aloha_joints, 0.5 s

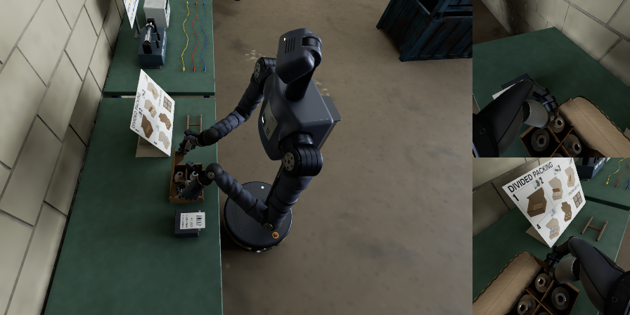R joints 11 12 -41 117 -23 -101 129, 483 -105 180, 56 32 -76, 21 -95 -24, 0, tips 16 40 124, 24 55 125, 6 55 124, -10 43 56, -22 42 51. L joints 11 18 -39 116 -9 -84 120, 508 82 179, 46 -54 -71, -51 -81 29, 1, tips 16 -38 124, 23 -54 124, 6 -54 124, -10 -43 56, -22 -42 51. Torso joints 924. Base. Camera 427 611 1284, -16 -50 -85, -98 20 7
[0.200, 0.311, -0.679, 2.030, -0.158, -1.464, 2.090, 0.01, 0.016, -0.038, 0.124, 0.023, -0.054, 0.124, 0.006, -0.054, 0.124, -0.010, -0.043, 0.056, -0.022, -0.042, 0.051, 0.184, 0.202, -0.724, 2.036, -0.405, -1.771, 2.257, 0.00, 0.016, 0.040, 0.124, 0.024, 0.055, 0.125, 0.006, 0.055, 0.124, -0.010, 0.043, 0.056, -0.022, 0.042, 0.051, 0.924, 0.000, 0.000, 0.000]

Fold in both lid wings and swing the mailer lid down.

[-0.042, 0.321, -0.714, 2.007, -0.532, -1.106, 2.455, 0.00, 0.017, -0.047, 0.121, 0.023, -0.049, 0.124, 0.006, -0.051, 0.124, -0.010, -0.043, 0.056, -0.022, -0.042, 0.051, 0.027, 0.218, -0.819, 2.004, -0.655, -1.564, 2.598, 0.00, 0.018, 0.050, 0.121, 0.022, 0.049, 0.124, 0.005, 0.051, 0.122, -0.010, 0.044, 0.056, -0.022, 0.042, 0.051, 0.923, 0.000, 0.000, 0.000]
